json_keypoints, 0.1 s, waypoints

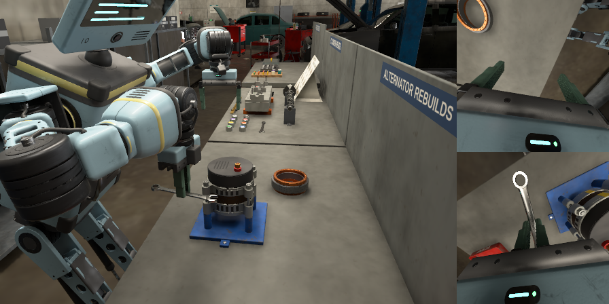R 373 -224 1023, 0 0 -100, 26 97 0, 12. L 399 217 1112, 0 0 -100, -100 0 0, 110. Base. Camera 568 -885 1397, -12 92 -38, 99 12 -2
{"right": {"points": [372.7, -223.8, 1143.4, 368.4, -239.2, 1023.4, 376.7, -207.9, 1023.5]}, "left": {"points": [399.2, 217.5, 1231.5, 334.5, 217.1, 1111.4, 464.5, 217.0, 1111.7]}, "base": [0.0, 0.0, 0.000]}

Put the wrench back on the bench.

{"right": {"points": [408.2, -232.2, 1142.9, 402.9, -240.4, 1022.8, 415.4, -224.5, 1022.9]}, "left": {"points": [398.8, 218.2, 1231.7, 334.2, 216.3, 1111.5, 464.2, 217.4, 1111.9]}, "base": [-0.1, 0.0, 0.000]}
